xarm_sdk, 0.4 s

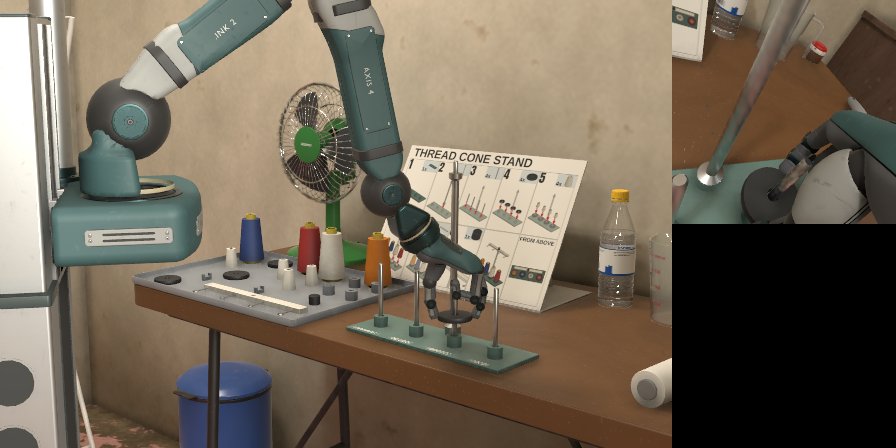R 552 59 808, 3 19 -98, 98 -18 0, 33, tips 15 14 124, 15 79 125, 6 44 67. Base. Camera 114 -1384 1233, 17 97 -19, 99 -17 0
arm.set_servo_cartesian([551.7, 59.2, 807.8, 180.0, -10.9, 79.9])
arm.set_gripper_position(292)
arm.move_thumb(14.6, 13.6, 124.4)
arm.move_index(15.3, 79.2, 125.0)
arm.move_middle(6.4, 43.9, 67.2)
base.move(0.0, 0.0, 0.0)

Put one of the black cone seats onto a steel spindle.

arm.set_servo_cartesian([551.0, 58.2, 782.3, 179.9, -11.1, 80.0])
arm.set_gripper_position(158)
arm.move_thumb(15.6, 18.6, 124.4)
arm.move_index(15.7, 74.4, 124.6)
arm.move_middle(6.4, 43.9, 67.7)
